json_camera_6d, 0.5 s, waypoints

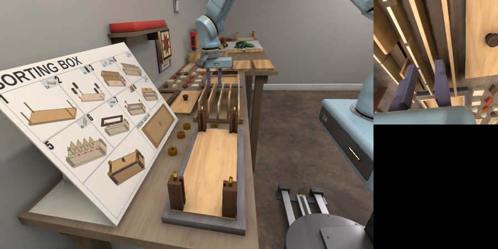R 91 -165 789, 7 89 45, -97 -4 23, 28. Base. Camera 297, -7 -89 -46
{"arm": {"position": [0.091, -0.165, 0.789], "rotation": [-0.223, 0.449, -0.865, -0.972, -0.039, 0.230], "gripper": 0.028}, "base": [0.000, 0.000, 0.000]}

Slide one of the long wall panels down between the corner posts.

{"arm": {"position": [0.097, -0.144, 0.800], "rotation": [-0.222, 0.458, -0.861, -0.973, -0.046, 0.227], "gripper": 0.015}, "base": [0.000, 0.000, 0.000]}
